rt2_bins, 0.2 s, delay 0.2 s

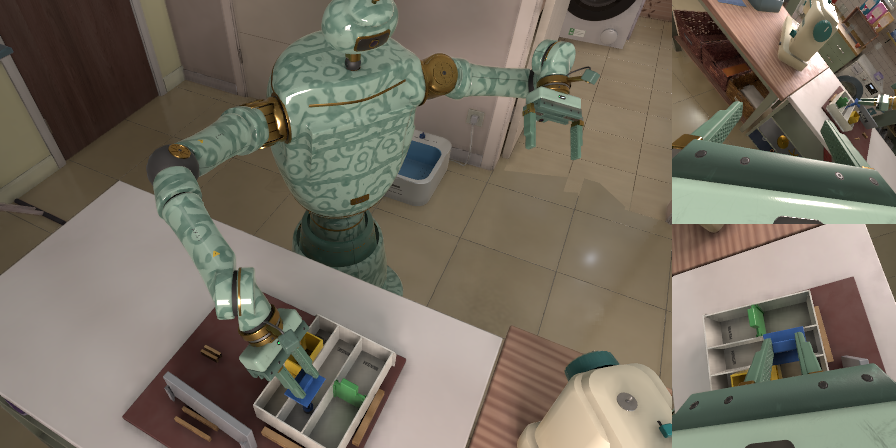R 677 -370 125, 44 30 -84, 57 -83 0, 31. L 483 290 263, 73 -44 -53, -29 -89 35, 110. Base. Camera 1062 -475 921, -63 28 -72, 42 91 -2

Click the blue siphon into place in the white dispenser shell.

0 128 129 124 128 126 128 253 128 128 128 128 128 128 0 128 128 128
